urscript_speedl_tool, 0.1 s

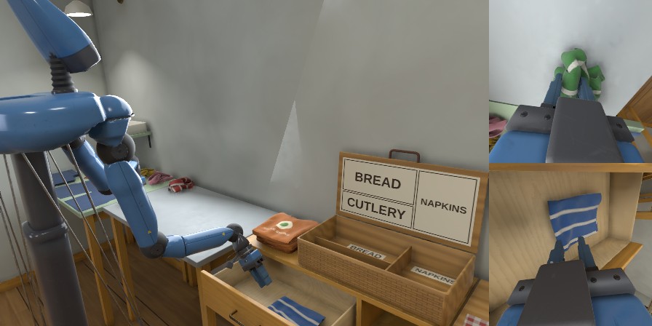R 22 807 1170, 49 79 -37, 55 -61 -57, 29. L -670 704 1925, 2 100 7, -72 6 -69, 33. Base. Camera 1547, -2 27 96, 100 7 0

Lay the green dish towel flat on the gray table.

speedl(in_tool([0.000, 0.000, 0.000, 0.00, 0.00, 0.00]), a=5) # right
rq_move(175) # right
speedl(in_tool([0.000, 0.000, 0.000, 0.00, 0.00, 0.00]), a=5) # left
rq_move(192) # left
set_base([0.000, 0.000, 0.00])
